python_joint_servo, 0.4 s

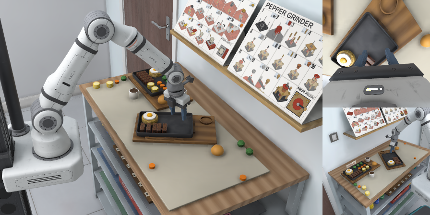R joints -4 29 106 9 37 -37, 606 60 962, 14 11 -99, 55 -83 -1, 54. Torso joints 519. Base. Camera 181 -1333 1968, 20 81 -55, 97 -24 0
arm.servo_j([-0.070, 0.514, 1.848, 0.161, 0.642, -0.640])
arm.gripper.move(0.054)
torso.move(0.519)
base.move(0.000, 0.000, 0.000)

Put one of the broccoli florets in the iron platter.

arm.servo_j([0.116, 0.665, 1.617, 0.410, 0.627, -1.003])
arm.gripper.move(0.048)
base.move(0.000, 0.000, 0.001)
